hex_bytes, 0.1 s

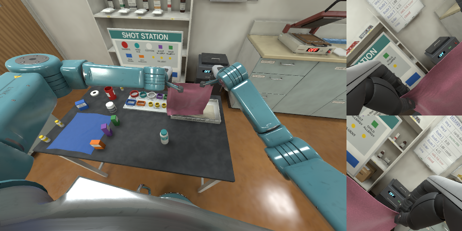R 197 354 497, 6 93 37, 12 -37 92, 0, tips 14 42 125, 21 51 126, 4 49 125. L -22 354 486, 5 93 37, -12 37 -92, 0, tips 16 -39 125, 22 -50 126, 4 -46 125. Base. Camera 608, 0 78 63, 100 0 0

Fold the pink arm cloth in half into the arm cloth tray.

7C682D852800800800FFF8008008008008008008008008008317D0859800800800FEE800800800800800800800800800800800800
